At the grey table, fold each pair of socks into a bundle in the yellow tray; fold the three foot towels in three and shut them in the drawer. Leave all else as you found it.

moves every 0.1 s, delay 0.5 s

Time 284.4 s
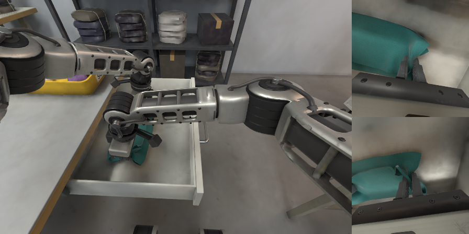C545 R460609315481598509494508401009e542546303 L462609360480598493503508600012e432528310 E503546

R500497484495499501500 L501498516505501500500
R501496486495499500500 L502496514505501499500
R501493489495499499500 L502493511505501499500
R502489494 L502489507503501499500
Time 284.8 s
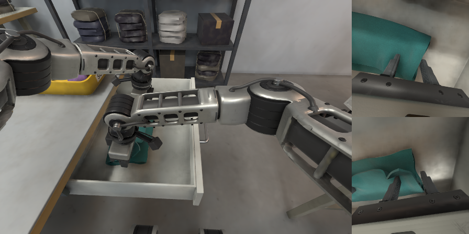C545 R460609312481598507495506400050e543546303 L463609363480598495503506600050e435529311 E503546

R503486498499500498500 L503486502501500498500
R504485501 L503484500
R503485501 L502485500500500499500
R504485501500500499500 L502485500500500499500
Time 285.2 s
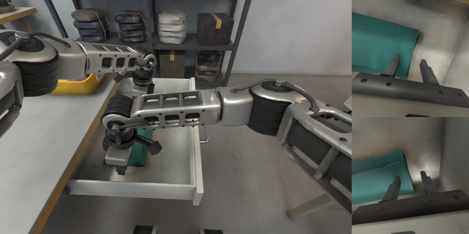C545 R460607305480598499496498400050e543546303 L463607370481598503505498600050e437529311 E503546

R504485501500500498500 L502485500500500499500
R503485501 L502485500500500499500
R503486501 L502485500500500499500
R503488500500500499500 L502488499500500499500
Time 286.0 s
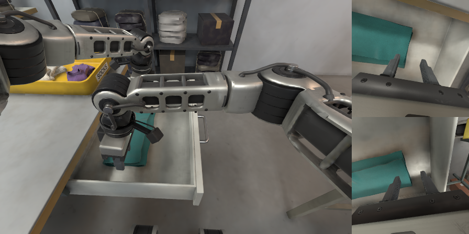C545 R463594304484599497496496400050e545539304 L465594371484599505505496600050e435522310 E503546

L500500500
R500499500
R500496500e500497500 L500496500e501494500
R500489500e500490500 L500488500e501487500
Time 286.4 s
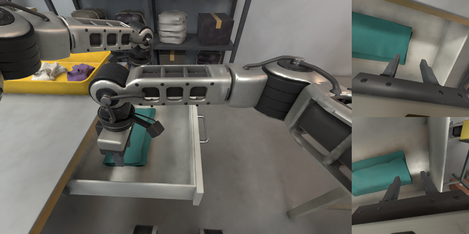C545 R464591304485599497496496400050e545538304 L466591371485599505505496600050e434521310 E503546

R500481500e500483500 L500481500e500482500
R500475500e500478500 L500476500e500479500
R500476500e500478500 L500476500e500478500
R500479500e500479500 L500478500e500479500
R500481500e500480500 L500481500e500480500
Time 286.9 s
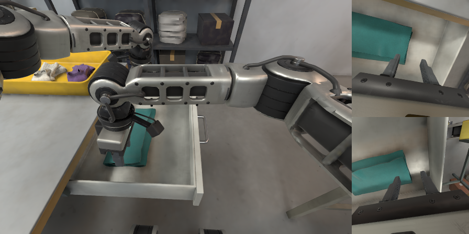C545 R464591304485599497496496400050e545538304 L466591371485599505505496600050e435521310 E503546

R500481500e500480500 L500481500e500480500
R500480500e500479500 L500480500e500479500
R500479500e500479500 L500479500e500479500
R500481500e500481500 L500481500e500480500
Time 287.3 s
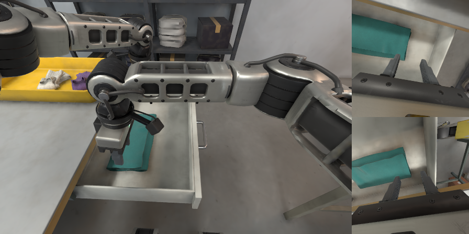C545 R464589305484599497496496400050e545537304 L466589371485599505505496600050e435520310 E503546

R500488500e500485500 L500488500e500485500
L500496500e500493500
hold
hold
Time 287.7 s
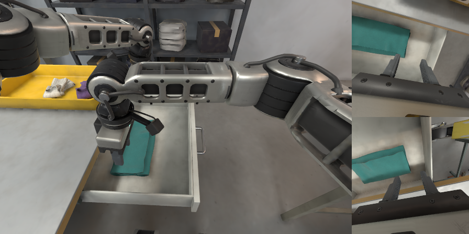C545 R464590305485599497496496400050e545537304 L466590371485599505505496600050e435520310 E503546

R500499500
hold
E497499
E481495
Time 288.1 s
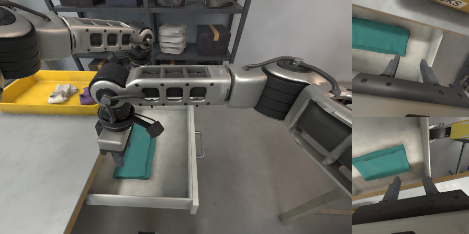C545 R464592304485599497496496400050e545538304 L466592371485599505505496600050e435521310 E503546

E455489
E423481
E392473
E368467
E352463
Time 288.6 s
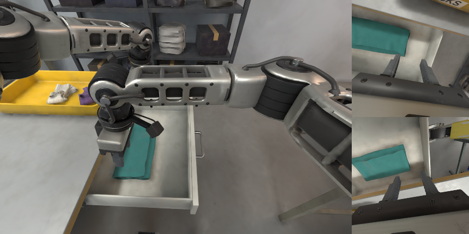C545 R463592304485599497498496400050e543538305 L463591370485599505503496600050e433521309 E502546

E345461
E349462
E362465
E384471
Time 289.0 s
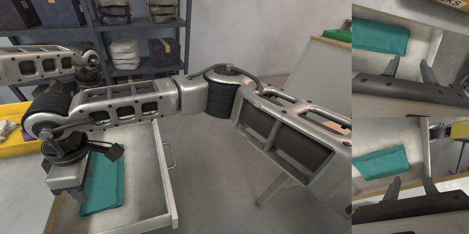C539 R437594282487599491538496408050e510540315 L410593343484599498463496593050e408523275 E478540

E414479
E448487
hold
hold
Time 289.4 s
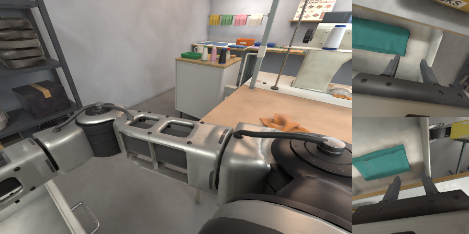C530 R418597231496599485587496451050e456543302 L360597263488599489414496551050e400527208 E440530

hold
hold
hold
hold
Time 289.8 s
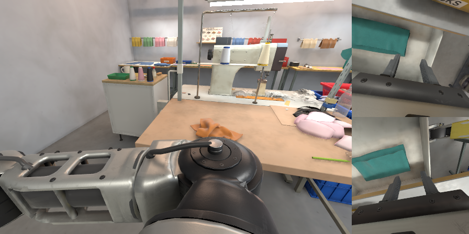C526 R421598207500599484597496477050e436545286 L356598222492599486403496524050e410528179 E424526

R497498513502496501500 L503497500503501499500
R493496527503492502500 L507494501506502497500
R489494538505489502500 L511491502507502497500
R486493545506487502497 L513489503509503496497
R485493549506486503500 L514488502510503496500
R486493549506486504500 L514489502510503496500
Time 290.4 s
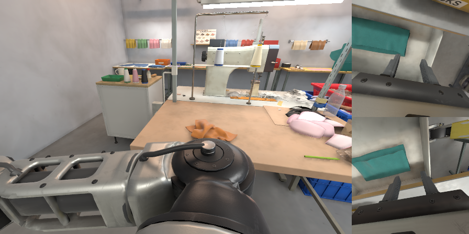C525 R421599206500599485598496480050e435545287 L356598219493599487403496522050e411528177 E423526

R486493549506486504500 L514489502509503496500
R485493549506486503500 L514488502509503495500
R485493549507486503500 L514488502509503495500
R485492549507486503500 L513488502510503496497
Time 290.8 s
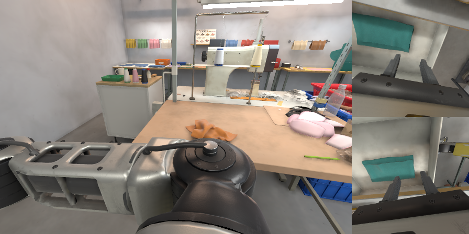C525 R417596221499600491600501495048e436542296 L360595220497600497403497525047e411526170 E423526

R485492548506486503497 L513488502510503496500
R485493548506486503500 L514488501509503495500
R486493549507486504500 L514488501509503495500
R485492549507486504496 L514488502510503496500
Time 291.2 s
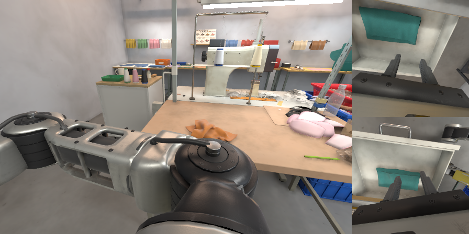C525 R410593243494600499598506517047e440538311 L366590220503599511404500529047e413525161 E423526

R485492548506486503500 L514488502510503496500
R485493548506486503500 L514488502509503496497
R484492548506485504500 L514488501509503495500
R484492548506485504500 L514487501510503495500
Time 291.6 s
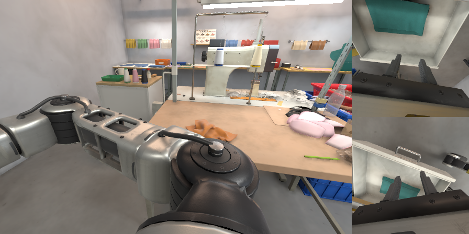C525 R403589267488599507591508541047e449534326 L373584221511596527406501534044e415525152 E423526

R485492548507486504500 L514488501510503496500
R485492548507486503497 L514487502509503496500
R485492548506486503500 L514487502509503496500
R485493548506486504500 L514488501510503496497
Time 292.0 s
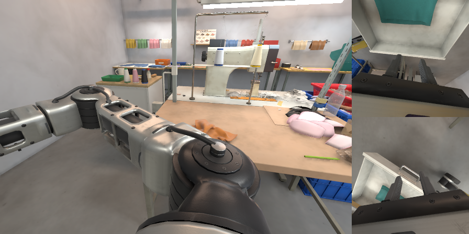C525 R397586286481597512581508558043e455532334 L378579222517591538408501538042e417526147 E423526

R485492547506486504500 L513487501510503495500e506501490
R485492545506486504500 L513487501509503495500e505500492
R488493537505488503500 L511489501507502497500e504505492
R491495526504492502500 L508493501505502498500e504504493
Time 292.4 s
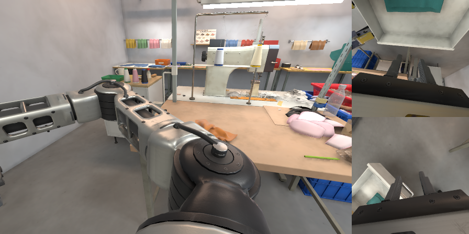C525 R391583307473595517566506575040e463531341 L385573223525583550409501542041e419529141 E423526

R495498514502496501500 L504497500503501498500
hold
hold
hold
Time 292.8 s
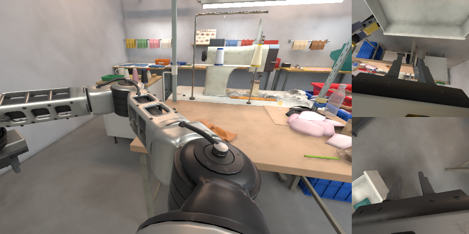C525 R383579330463591518547502589040e471531347 L391566223533572561412500547038e422530135 E423526

hold
hold
R500500499
hold
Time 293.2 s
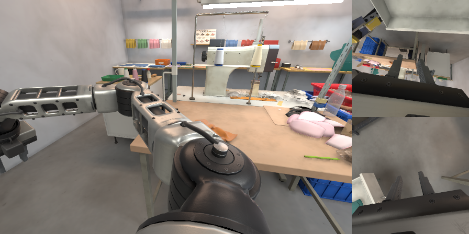C525 R382578335461590518541500591040e472532347 L393566223535569563412500548038e422531135 E423526

hold
hold
B500500502
B500500506
B500500512
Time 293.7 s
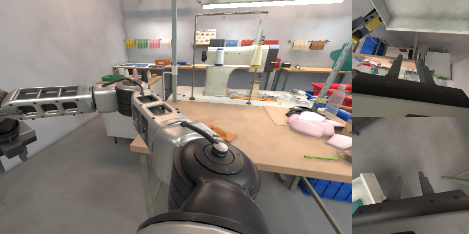C525 R382578335461590518542500591040e472532347 L393566223535569563412500548038e422531135 E423526

B500500519
B500500526
R499500499 L500500499 B500500533
B500500539
B500500544
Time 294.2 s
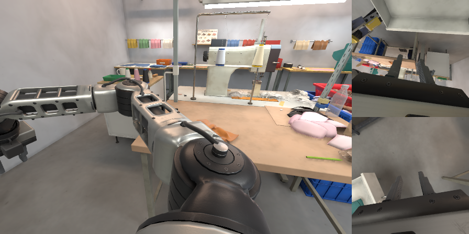C525 R382578335461590518542500591040e472532347 L393566223535569563412500548038e422531135 E423526

R500500499 B500500549
B500500555
L500500499 B500500560
B500500565
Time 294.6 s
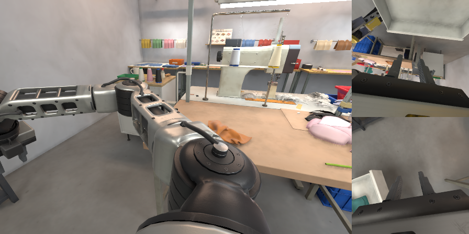C525 R381578335461590518542500591040e473532348 L393566223535569563412500548038e421531136 E423526

B500500569
B500500572
B500500575
B500500578
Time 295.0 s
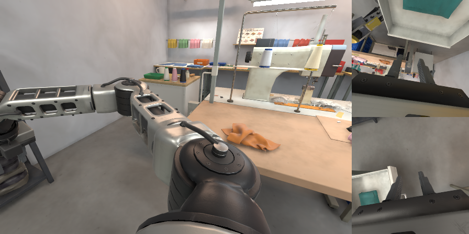C525 R381578334461590518542500591040e471532347 L393566223535569563412500548038e422531135 E423526

R499499499 B500500580
B500500582
B500500583
B500500583
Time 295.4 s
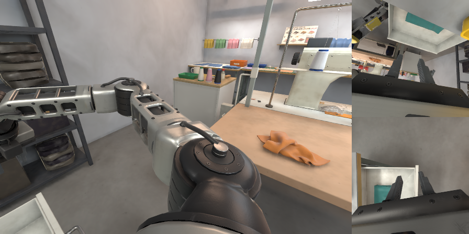C525 R381578334461590518542500591040e475532348 L393566223535569563412500548038e420531137 E423526

hold
B500500487
R499500498 B500500487
hold
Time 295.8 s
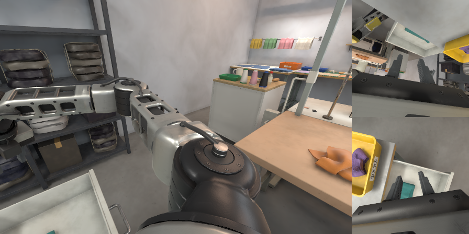C525 R381578334461590518541500591040e474532348 L393566223535569563412500548038e420531137 E423526

hold
hold
hold
hold
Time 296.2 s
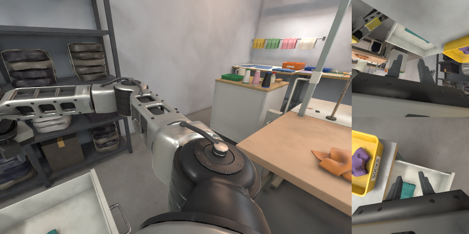C525 R381578334461590518542500591040e471532347 L393566223535569563412500548038e423531135 E423526

hold
hold
hold
hold
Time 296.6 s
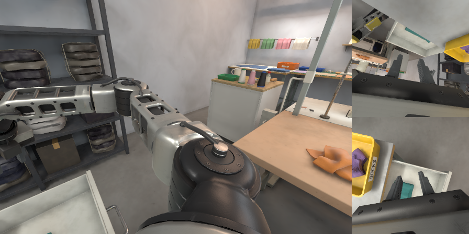C525 R381578334461590518542500591040e471532347 L393566223535569563412500548038e422531135 E423526

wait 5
E503501
E518503
E545506
E578510
E609514
E631517
E643519
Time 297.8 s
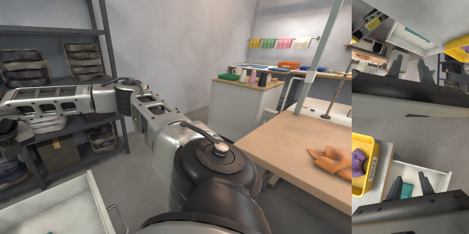C525 R382578335461590518542500591040e472532347 L393566224535569563413500549038e422531135 E423526

E642519
E629517
E605513
E573509
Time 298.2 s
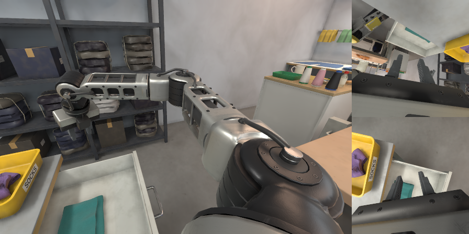C529 R436577374472590533576500565040e523531348 L400564268558569543440500580038e390530176 E447529

hold
hold
hold
hold
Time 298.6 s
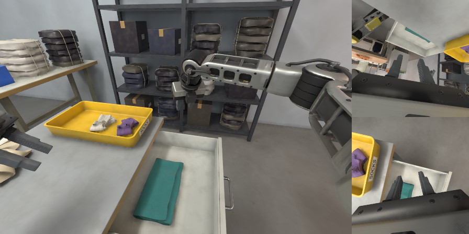C533 R526575386494590543599500513040e585529316 L438563317572569504494500600038e379528245 E481533

hold
hold
hold
B497500500
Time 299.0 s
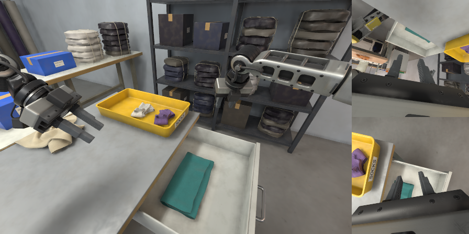C534 R547575381500590543600500499040e596529304 L451562324572569494508500600038e382528261 E488534

B489500500
B482500500
B482500500
B491500501
B499500507
B502500516
B501500527
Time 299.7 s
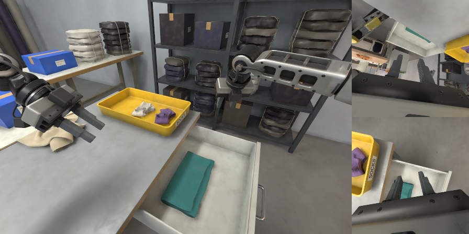C534 R548575381500590543600500499040e596528302 L451563324572569494508501600038e383528260 E489534

R499499500 B500500537
L499500500 B500500546
R499500500 B500500555
R499500500 L499500499 B500500562
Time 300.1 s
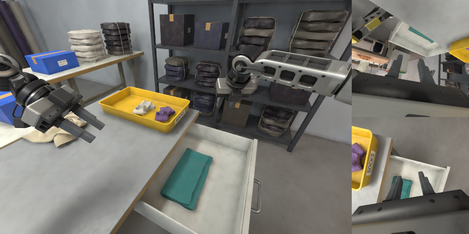C534 R548575381500590543600500499040e596529304 L451562324572569494508500600038e382528261 E489534

R499500500 B500500568
B500500573
B500500576
B500500578
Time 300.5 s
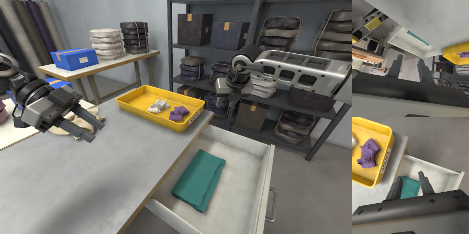C534 R547575381500590543600500499040e594529306 L451562324572569494508500600038e381528259 E489534

B500500578
R499500500 B500500577
B500500575
B500500571
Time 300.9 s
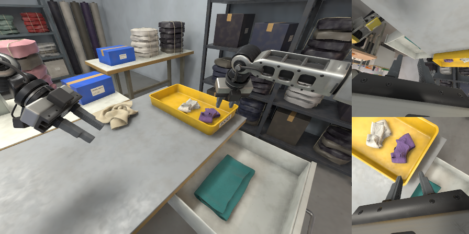C534 R547575381500590543600500499040e595529304 L451562324572569494508500600038e382528261 E489534

B500500566
R501500500 L500500500 B500500560
B500500552
B500500543
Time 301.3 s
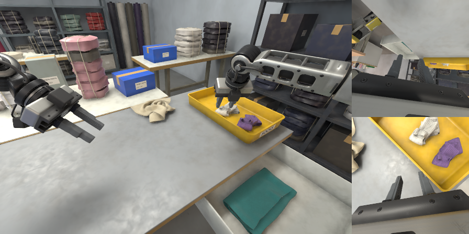C534 R547575381500590543600500499040e595529304 L451562324572569494508500600038e382528261 E489534

R501500499 B500500534
L501500501 B500500525
R501500500 B500500514
R502500500 B503500504
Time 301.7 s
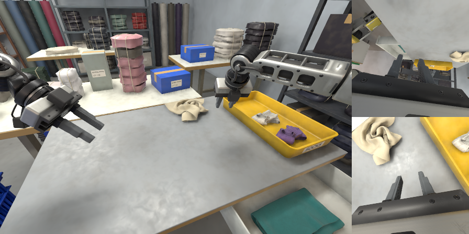C534 R547575381501590543600500499040e595529304 L451562324572569494508500600038e382528261 E489534

L501500500 B514500500
B527500500
B535500500
B532500500
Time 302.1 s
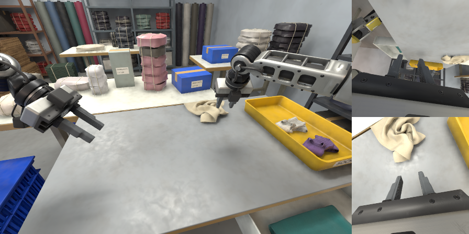C534 R547575381501590543600500499040e595529304 L451562324572569494508500600038e382528261 E489534

B519500500
hold
hold
hold
